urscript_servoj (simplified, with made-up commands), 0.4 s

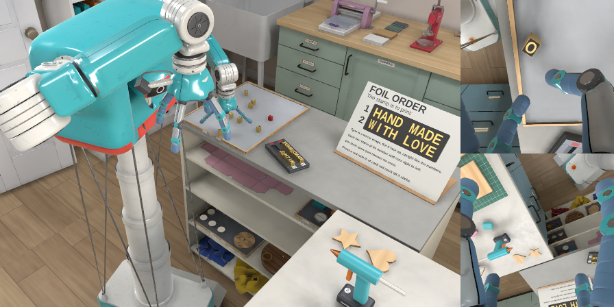R joints 98 78 -62 108 -63 107 147, 380 -300 524, 0 0 -100, 0 100 0, 126, tips 0 -73 123, 72 0 123, 0 72 123, -72 0 123. L joints -18 65 -27 133 -139 78 159, 183 374 70, 1 0 -100, -40 92 -1, 26, tips 0 20 123, 96 0 108, 0 -20 123, -92 0 112. Torso joints 648. Base. Camera 699 -923 990, -29 74 -61, 93 36 1
right: servoj([1.7047, 1.3637, -1.0850, 1.8860, -1.0981, 1.8697, 2.5699])
right: rq_move(0)
right: set_thumb([0.000, -0.073, 0.123])
right: set_index([0.072, 0.000, 0.123])
right: set_middle([0.000, 0.072, 0.123])
right: set_ring([-0.072, 0.000, 0.123])
left: servoj([-0.3077, 1.1273, -0.4675, 2.3192, -2.4241, 1.3545, 2.7712])
left: rq_move(202)
left: set_thumb([0.000, 0.020, 0.123])
left: set_index([0.096, 0.000, 0.108])
left: set_middle([0.000, -0.020, 0.123])
left: set_ring([-0.092, 0.000, 0.112])
set_torso([0.648])
set_base([0.000, 0.000, 0.0000])

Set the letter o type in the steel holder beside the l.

right: servoj([1.7048, 1.3625, -1.0854, 1.8851, -1.0993, 1.8694, 2.5698])
left: servoj([-0.4915, 1.0059, -0.3390, 2.3192, -2.5113, 1.3708, 2.8171])
left: set_ring([-0.096, 0.000, 0.108])
set_base([0.000, 0.000, -0.0001])
